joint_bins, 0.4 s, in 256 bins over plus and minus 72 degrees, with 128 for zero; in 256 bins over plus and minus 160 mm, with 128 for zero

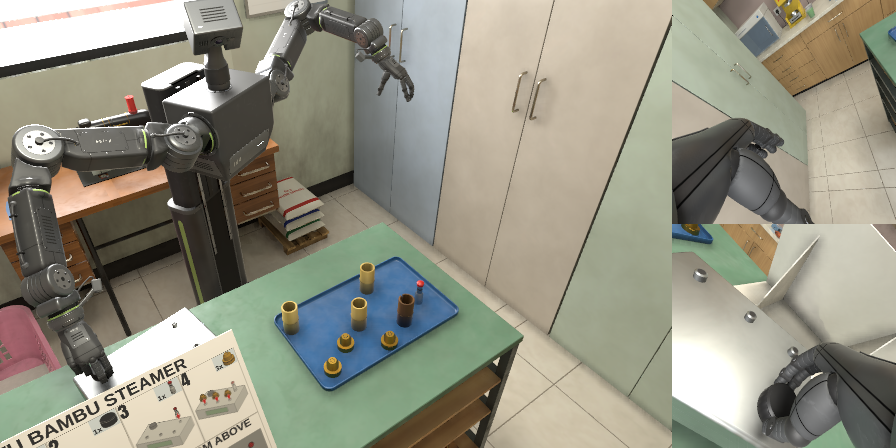R joints 55 127 -95 95 140 -22 -41, 206 -677 91, 0 0 -100, 93 -38 0, 31, tips 11 15 104, 19 58 105, 5 60 105, -8 33 51, -18 33 45. L joints 26 118 -15 122 102 -54 27, 414 389 295, 0 0 -100, -100 0 0, 81, tips 13 10 103, 18 -89 104, 3 -90 105, -11 -90 102, -24 -88 86. Torso joints 733. Base. Camera 915 -991 929, -36 70 -62, 89 45 -2

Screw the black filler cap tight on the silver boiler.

107 129 135 134 129 144 150 49 129 128 128 128 128 128 128 128 128 128 128 127 128 129 127 129 128 127 128 128 128 128 255 128 128 128 128 128 128 128 128 128 128 128 128 128 128 128 128 128 128 128
